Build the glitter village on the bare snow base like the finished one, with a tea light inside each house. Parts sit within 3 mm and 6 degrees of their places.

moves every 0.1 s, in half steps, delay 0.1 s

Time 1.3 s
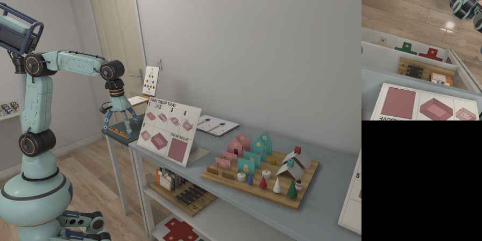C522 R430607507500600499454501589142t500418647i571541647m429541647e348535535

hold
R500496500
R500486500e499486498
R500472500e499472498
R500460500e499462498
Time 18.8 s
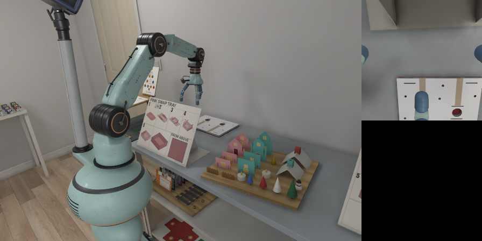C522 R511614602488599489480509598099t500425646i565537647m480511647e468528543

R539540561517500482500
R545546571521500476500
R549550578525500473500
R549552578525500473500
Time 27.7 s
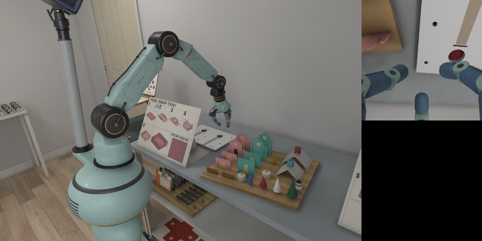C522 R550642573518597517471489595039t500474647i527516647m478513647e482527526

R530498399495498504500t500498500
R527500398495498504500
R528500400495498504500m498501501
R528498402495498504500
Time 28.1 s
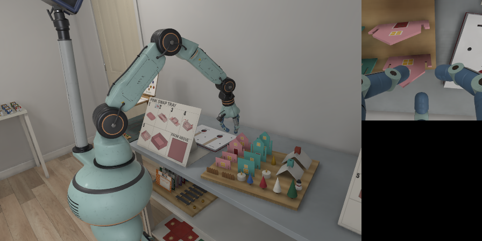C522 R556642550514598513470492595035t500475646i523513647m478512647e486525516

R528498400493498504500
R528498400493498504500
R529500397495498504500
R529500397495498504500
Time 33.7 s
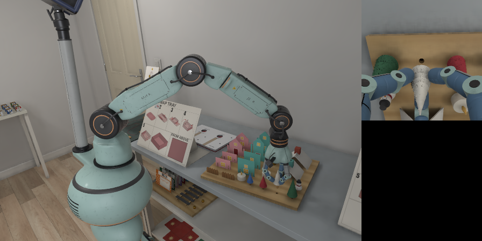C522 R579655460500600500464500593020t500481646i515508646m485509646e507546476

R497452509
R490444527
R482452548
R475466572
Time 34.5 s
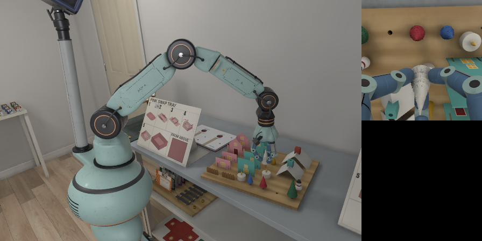C522 R572642481501600499464501593020t500481646i515508646m485509646e499532487

R469490601
R471490603
R475492601501500502500
R476492605
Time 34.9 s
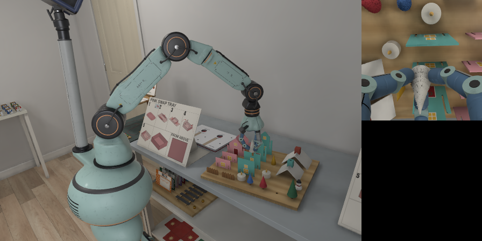C522 R565640503501600499465501594020t500481646i515508646m485508646e494527498

R479492606
R481490606500500500500
R482490605
R487492606
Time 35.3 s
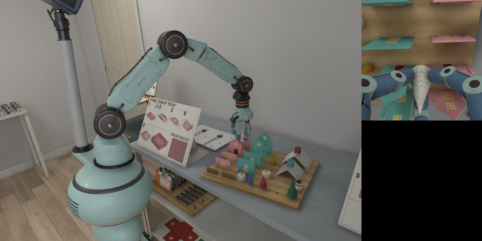C522 R561638526501600499465502594020t500481646i515508646m485508646e491527509

R491492604
R494492608500502500500
R498492606
R500492608
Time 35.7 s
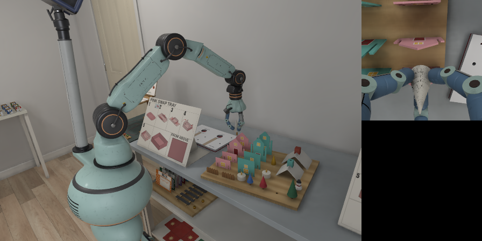C522 R559636549501600498466502594019t500481646i515508646m485508646e490530519

R502492607
R503492604
R503494602
R503506590
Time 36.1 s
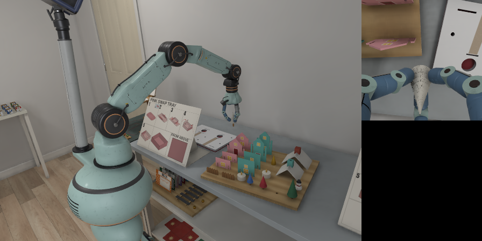C522 R559634573501600498466502594019t500481646i515508646m485508646e491540531

R501524571
R501550546t500510495m511493495
R502572525
R501588510
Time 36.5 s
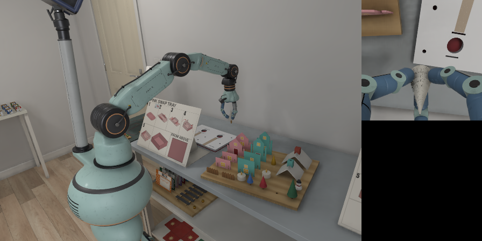C522 R559639588501600498466502594019t500481646i515508646m485508646e493552539

R501590504
R500572500
R500546500
R499524498
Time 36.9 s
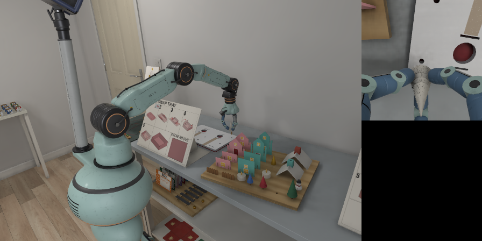C522 R560657590501600498466502594020t500481646i515509646m484508646e495562542

hold
R500500500500502500500
R500500500
hold
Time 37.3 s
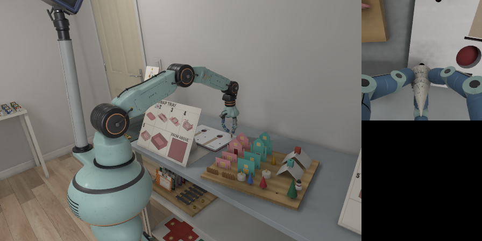C522 R560660590501600498467502594020t500481646i515509646m484508646e495564542

hold
R500502500503500501500
R500504500504500501500
R499506498
R500508500
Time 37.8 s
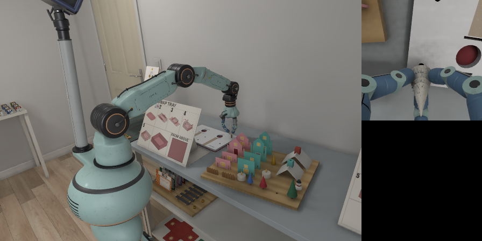C522 R560661590501600500467500594020t500481646i515509646m484508646e496564542

R500510500
R500512500
R500510500
R500506500i488492493m512493494
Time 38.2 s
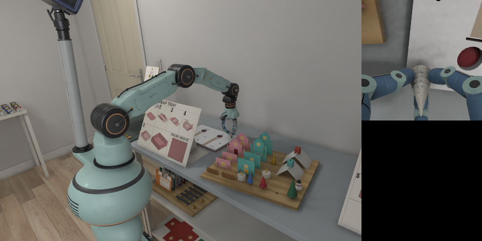C522 R560663590501600500467500594020t500481646i515509646m484508646e496565542

hold
hold
hold
R500502500t500505498i493496497m506497497
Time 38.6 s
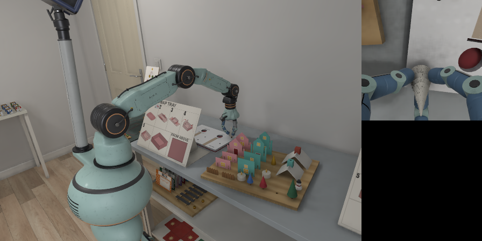C522 R560664590501600500467500594019t500481646i515508646m485508646e496565542

Rt500501500i499500500m500500501
R500502500t500498500i502501500m498501500
Rt500496500i503502500m496502500
hold
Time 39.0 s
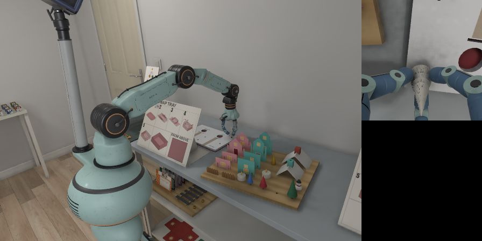C522 R560664590501600500467500594023t500480646i517510647m483509647e496565542

R500498500i502501500
R500486500i503502500m498501500
R500472500t500499500m498501500
R500452500
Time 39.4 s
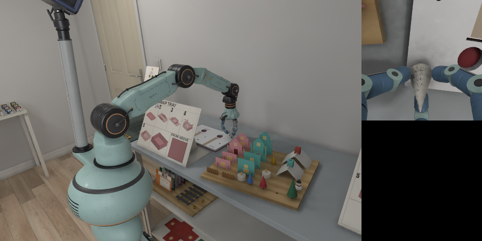C522 R560662590501600500467500594030t500477646i520511647m480511647e496565542

R499436498m499501500
R501430489
R499430473500502500500
R499448448500506500500
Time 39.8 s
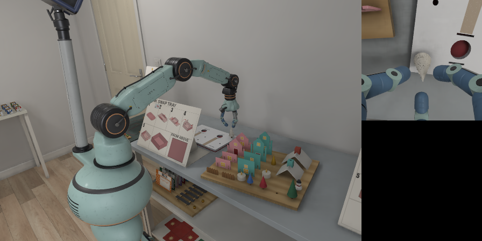C522 R559648588501600500467500594032t500476646i521512647m479512647e494557540

R499470427500510500500
R499486408498512501500
R499494397498514501500
R500498394500514500500
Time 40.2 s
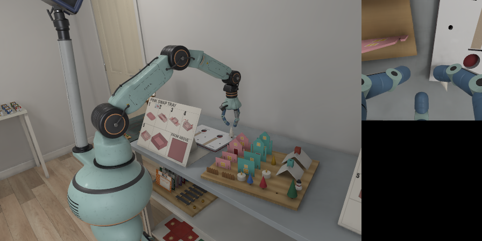C522 R559642571501600500474500597032t500476646i521512647m479512647e492542531

R502496394500514500500
R506496392499514503500
R509496394499514503500
R513498394498514501500
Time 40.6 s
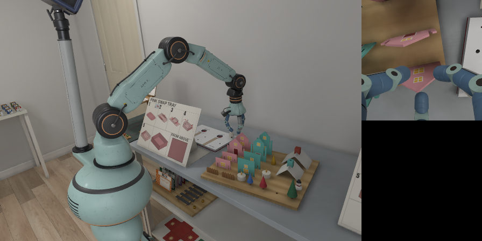C522 R560642547501600501485500599032t500476646i521512647m479512647e492533520

R516498396498516501500
R521496394498516501500
R526496396500514500500
R534496400499514498500
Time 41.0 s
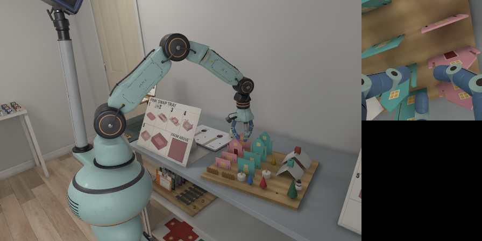C522 R563641524500600500496500600032t500476646i521512647m479512647e493529509

R541498402497516499500
R543498403498516501500
R542500406500514500500
R539508415499512498500
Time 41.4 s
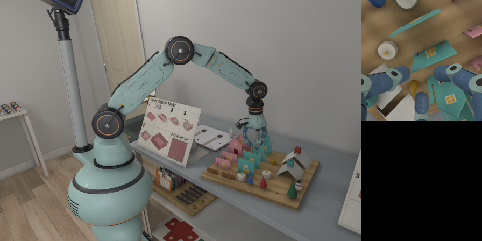C522 R572640503500600500508500600032t500476646i521512647m479512647e498531499

R532524432498510501500
R521548457498506501500
R513568475499504498500
R505568490499502498500
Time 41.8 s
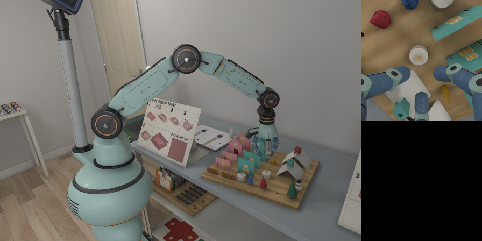C522 R578648490500600500514500599032t500476646i521512647m479512647e503538492

R499554498
R499530503
hold
R500500500
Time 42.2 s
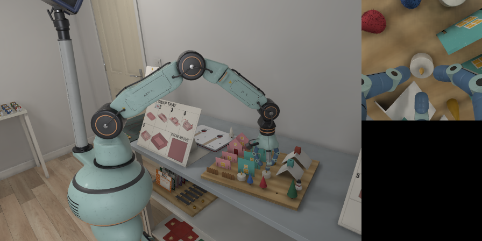C522 R578657489501600500515500599032t500476646i521512647m479512647e507545491

R500500500
R500502500t500504501i495497500m504498500
R500514500
R500526500t500504500i495497500m504498500
R500528500t500506500i495497500m505497500
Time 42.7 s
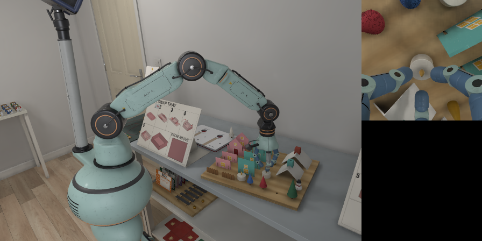C522 R578659489501600499515500599025t500480647i517510647m482510647e507545491

R500524500i495497500
R500514500t500505500i495497500m505497500
Rt500506500i495497500m505497500
Rt500505500i495497500m505497500
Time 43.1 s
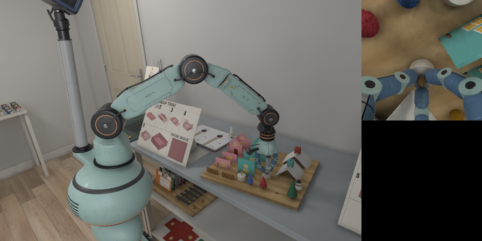C522 R578664489501600500514500599012t500486647i512507647m487508647e509548491

Rt500505500i495497500m505497500
Rt500506500i495497500m505497500
Rt500502499i497499499m503499499
Rt500505497i494496496m507496496
Rt500508495i490494493m511494493
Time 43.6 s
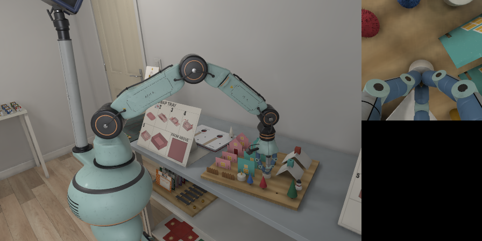C522 R578663489501600500514500599003t500491648i508504648m490506648e509548491

Rt500509495i488493492m512493492
Ri489494493m511493493
hold
R500498500
R500490500
